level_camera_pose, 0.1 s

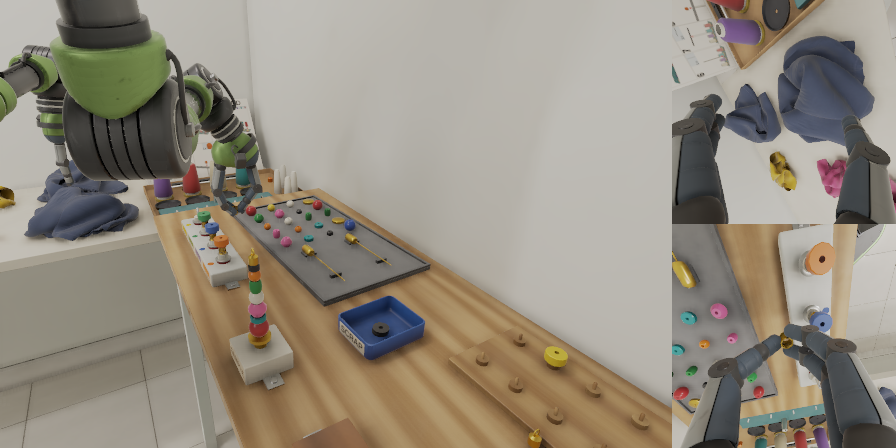R -204 310 790, -8 100 -4, -90 -8 -42, 0, tips 0 -10 144, 12 9 146, -12 5 146. L -646 271 1029, -5 83 56, -10 55 -83, 126, tips 0 75 145, 12 -74 147, -12 -74 147. Base. Camera 419, 0 40 92, 100 -1 0
R449577447492600496410492458000t500500500i500500500m500500500 L338568507495583556490555417126t500500500i500500500m500500500 B500500500

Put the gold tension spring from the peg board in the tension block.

R436577459492600496413491452000t500508497i500491496m500498499
